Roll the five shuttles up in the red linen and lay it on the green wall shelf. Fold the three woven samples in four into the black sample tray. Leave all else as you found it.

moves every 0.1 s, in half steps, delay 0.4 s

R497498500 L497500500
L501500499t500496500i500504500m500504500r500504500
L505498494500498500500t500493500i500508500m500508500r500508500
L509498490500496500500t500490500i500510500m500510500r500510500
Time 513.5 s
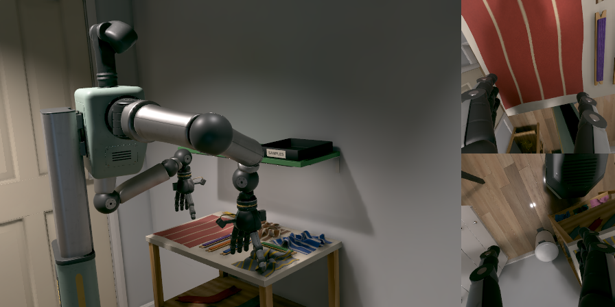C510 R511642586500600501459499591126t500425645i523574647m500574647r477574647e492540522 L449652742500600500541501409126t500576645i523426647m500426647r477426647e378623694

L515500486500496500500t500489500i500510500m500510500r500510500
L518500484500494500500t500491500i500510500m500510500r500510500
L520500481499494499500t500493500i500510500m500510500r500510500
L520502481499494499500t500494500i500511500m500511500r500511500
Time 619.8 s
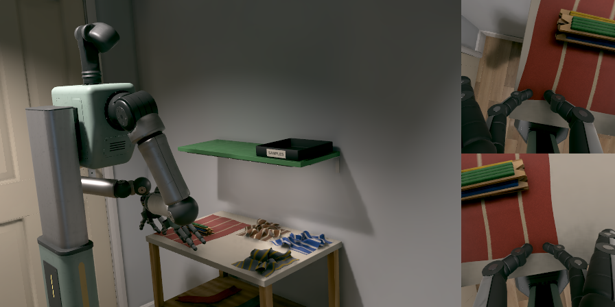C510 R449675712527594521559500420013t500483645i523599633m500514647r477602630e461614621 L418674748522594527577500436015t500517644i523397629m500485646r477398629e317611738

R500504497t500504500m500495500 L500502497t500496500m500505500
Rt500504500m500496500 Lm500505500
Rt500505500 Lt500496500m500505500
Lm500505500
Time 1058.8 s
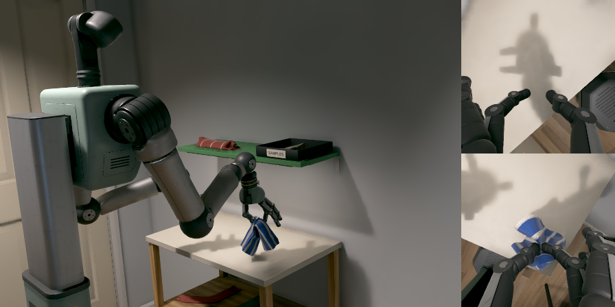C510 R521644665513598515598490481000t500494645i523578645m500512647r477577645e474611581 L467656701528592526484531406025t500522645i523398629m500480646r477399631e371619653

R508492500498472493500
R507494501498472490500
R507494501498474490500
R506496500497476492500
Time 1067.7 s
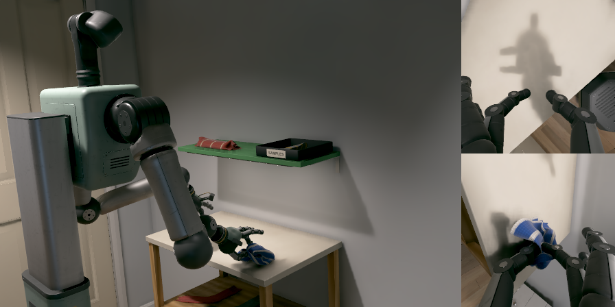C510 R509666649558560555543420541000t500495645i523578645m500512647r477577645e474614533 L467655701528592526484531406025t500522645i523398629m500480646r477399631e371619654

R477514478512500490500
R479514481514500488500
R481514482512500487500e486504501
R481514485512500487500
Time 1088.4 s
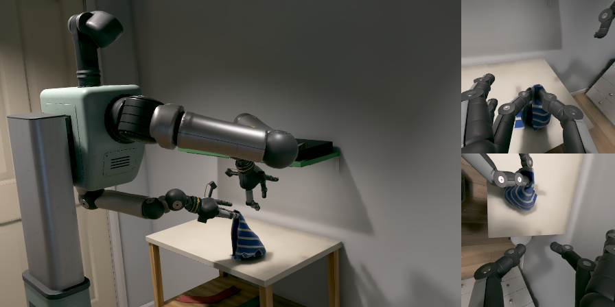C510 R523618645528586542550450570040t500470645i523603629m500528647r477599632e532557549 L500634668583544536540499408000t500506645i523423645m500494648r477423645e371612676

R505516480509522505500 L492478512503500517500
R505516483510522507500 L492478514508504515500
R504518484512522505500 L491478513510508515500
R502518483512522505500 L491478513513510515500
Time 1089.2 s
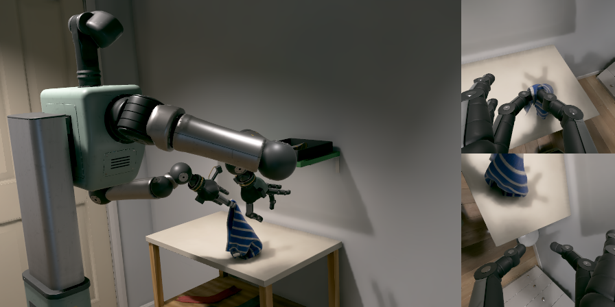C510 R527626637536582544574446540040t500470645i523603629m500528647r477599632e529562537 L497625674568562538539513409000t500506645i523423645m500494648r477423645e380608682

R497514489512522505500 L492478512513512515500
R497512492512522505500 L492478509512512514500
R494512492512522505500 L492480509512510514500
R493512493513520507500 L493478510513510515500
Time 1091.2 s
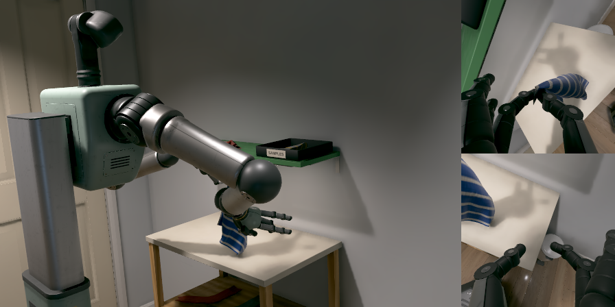C510 R522639628544564563589479459040t500470645i523603629m500528647r477599632e517568512 L493604684554570546480565427000t500506645i523423645m500494648r477423645e388599693

R483506495521498501500 L497480506513512509500
R480506495523492499500 L497480503513514509500
R477504498523490496500 L499480501516514509500
R476504499521490495500 L500480503514512508500
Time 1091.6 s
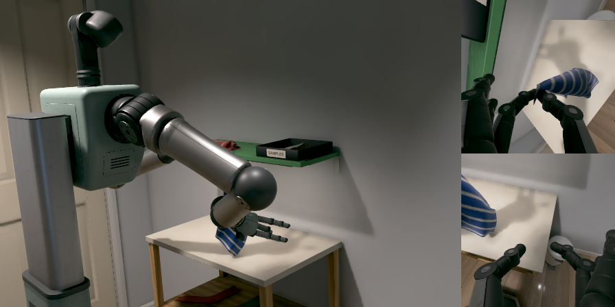C510 R520641627546557568586492449040t500470645i523603629m500528647r477599632e514572510 L493600686554569549467570437000t500506645i523423645m500494648r477423645e389597694

R475504501517490497500 L499484504510510507500
R480502501514492497500 L497488503509508505500
R486500501510494498500e500504506 L497492500507506504500
R492500500506496500500 L497494500
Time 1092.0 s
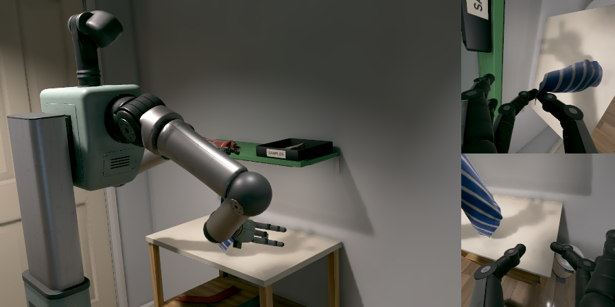C510 R516642627542544579589498454040t500470645i523603629m500528647r477599632e511574508 L494596686554567550456574448000t500506645i523423645m500494648r477423645e391596694

hold
R497500500
hold
hold
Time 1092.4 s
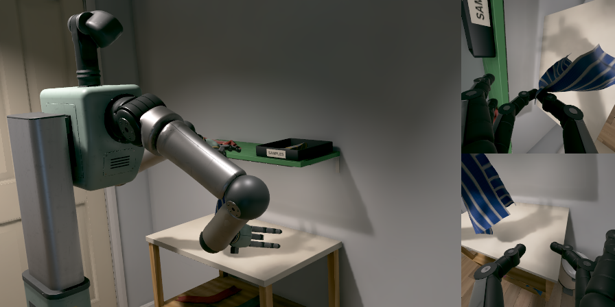C510 R513642627539537584591500458040t500470645i523603629m500528647r477599632e511575508 L494594687554567551452575454000t500506645i523423645m500494648r477423645e391596694

hold
hold
hold
hold
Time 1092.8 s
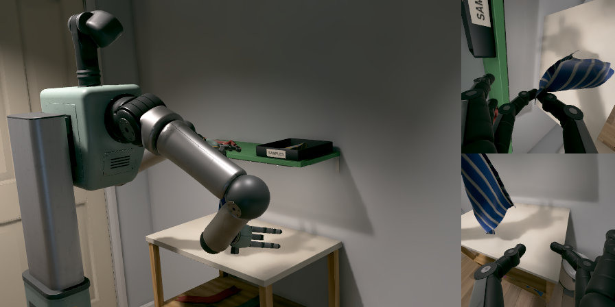C510 R513642627538537584591500459040t500470645i523603629m500528647r477599632e511575508 L494594687554567551452575454000t500506645i523423645m500494648r477423645e391596694

hold
hold
hold
hold
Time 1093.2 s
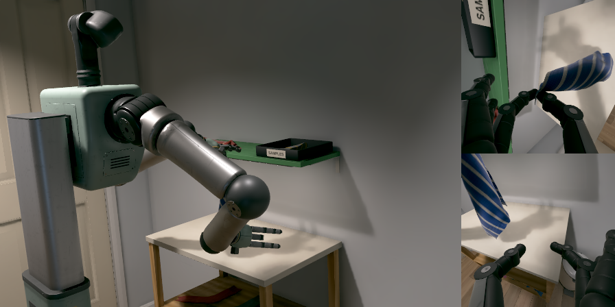C510 R513642627538537584591500459040t500470645i523603629m500528647r477599632e511575508 L494594687554567551452575454000t500506645i523423645m500494648r477423645e391596694

hold
hold
hold
hold
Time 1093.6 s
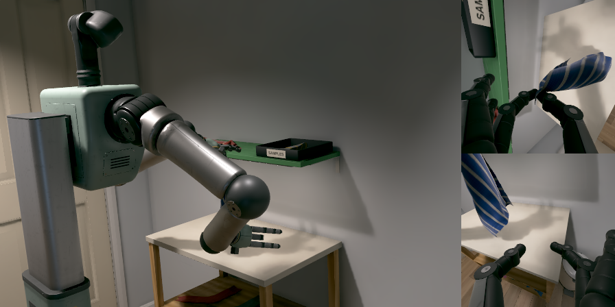C510 R513642627538538584591500459040t500470645i523603629m500528647r477599632e511575508 L494594687554567551452575454000t500506645i523423645m500494648r477423645e391596694

hold
hold
hold
hold
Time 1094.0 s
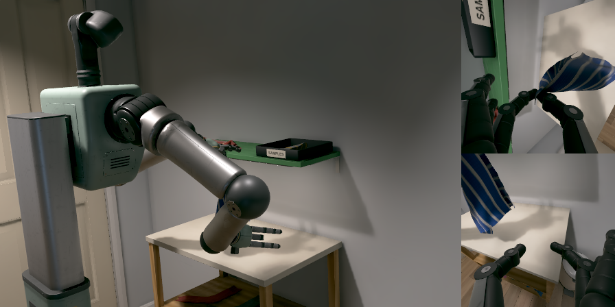C510 R513642627538538584591500459040t500470645i523603629m500528647r477599632e511575508 L494594687554567551452575454000t500506645i523423645m500494648r477423645e391596694

hold
hold
hold
hold
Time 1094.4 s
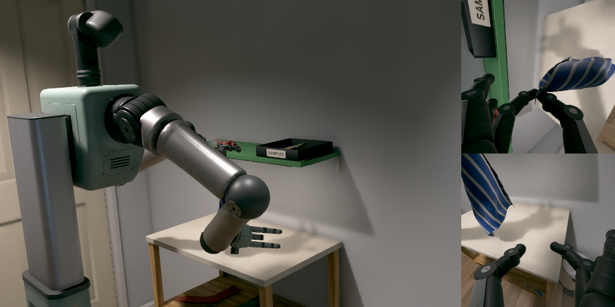C510 R513642627538538584591500459040t500470645i523603629m500528647r477599632e511575508 L494594687554567551452575454000t500506645i523423645m500494648r477423645e391596694

hold
hold
hold
hold
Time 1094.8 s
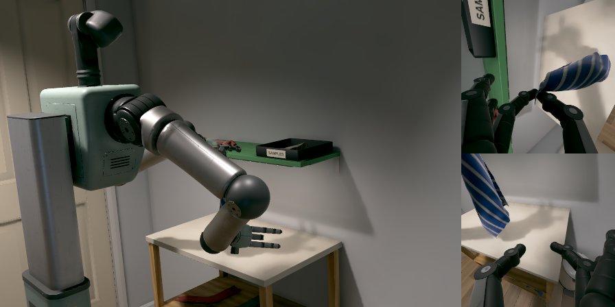C510 R513642627538538584591500459040t500470645i523603629m500528647r477599632e511575508 L494594687554567551452575454000t500506645i523423645m500494648r477423645e391596694

hold
hold
hold
hold
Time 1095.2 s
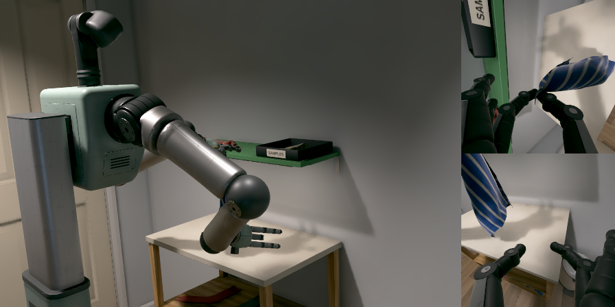C510 R513642627538538584591500459040t500470645i523603629m500528647r477599632e511575508 L494594687554567551452575454000t500506645i523423645m500494648r477423645e391596694

hold
hold
hold
hold
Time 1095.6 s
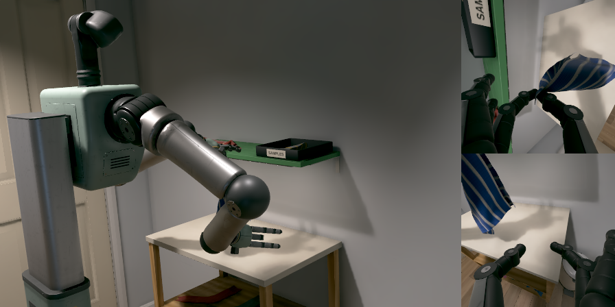C510 R513642627538538584591500459040t500470645i523603629m500528647r477599632e511575508 L494594687554567551452575454000t500506645i523423645m500494648r477423645e391596694

hold
hold
hold
hold
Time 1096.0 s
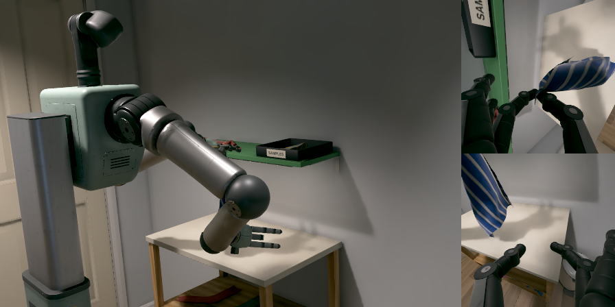C510 R513642627538538584591500459040t500470645i523603629m500528647r477599632e511575508 L494594687554567551452575454000t500506645i523423645m500494648r477423645e391596694

hold
hold
hold
hold
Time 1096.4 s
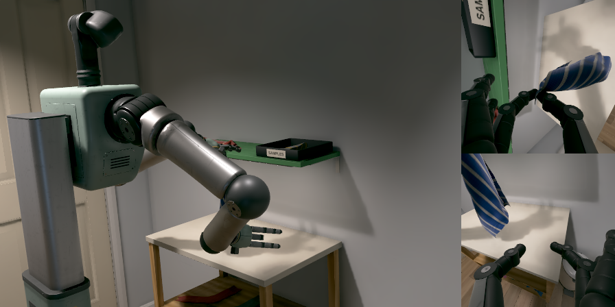C510 R513642627538538584591500459040t500470645i523603629m500528647r477599632e511575508 L494594687554567551452575454000t500506645i523423645m500494648r477423645e391596694

hold
hold
hold
hold
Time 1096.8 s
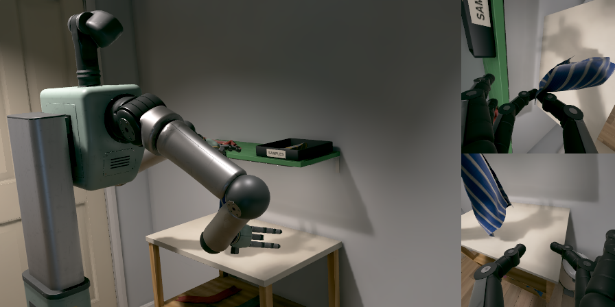C510 R513642627538538584591500459040t500470645i523603629m500528647r477599632e511575508 L494594687554567551452575454000t500506645i523423645m500494648r477423645e391596694

hold
hold
hold
hold
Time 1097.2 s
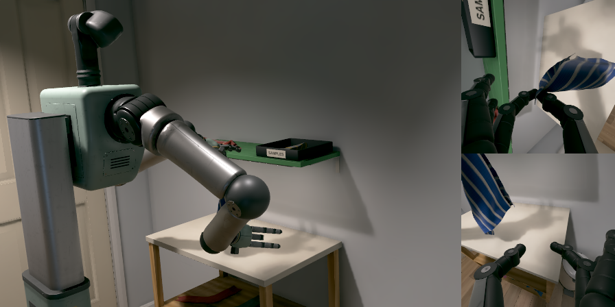C510 R513642627538538584591500459040t500470645i523603629m500528647r477599632e511575508 L494594687554567551452575454000t500506645i523423645m500494648r477423645e391596694

hold
hold
hold
hold
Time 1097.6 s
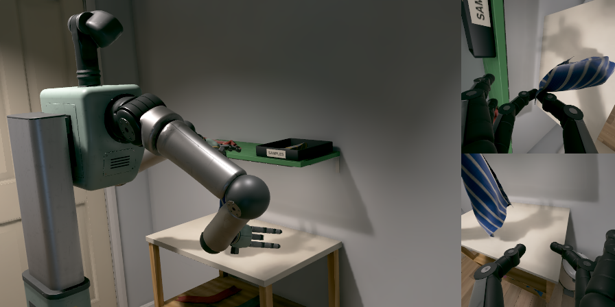C510 R513642627538538584591500459040t500470645i523603629m500528647r477599632e511575508 L494594687554567551452575454000t500506645i523423645m500494648r477423645e391596694

hold
hold
hold
hold
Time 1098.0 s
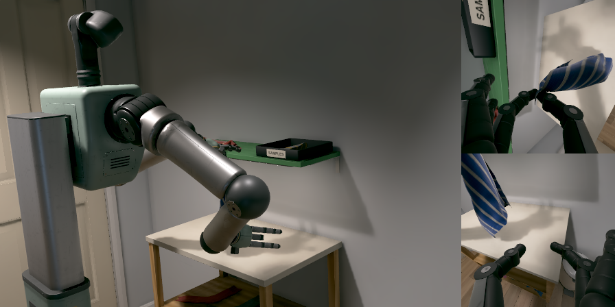C510 R513642627538538584591500459040t500470645i523603629m500528647r477599632e511575508 L494594687554567551452575454000t500506645i523423645m500494648r477423645e391596694

hold
hold
hold
hold
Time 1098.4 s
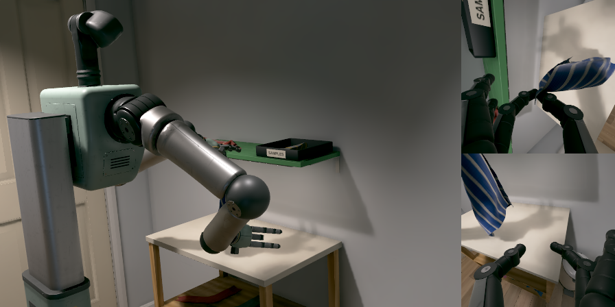C510 R513642627538538584591500459040t500470645i523603629m500528647r477599632e511575508 L494594687554567551452575454000t500506645i523423645m500494648r477423645e391596694

hold
hold
hold
hold
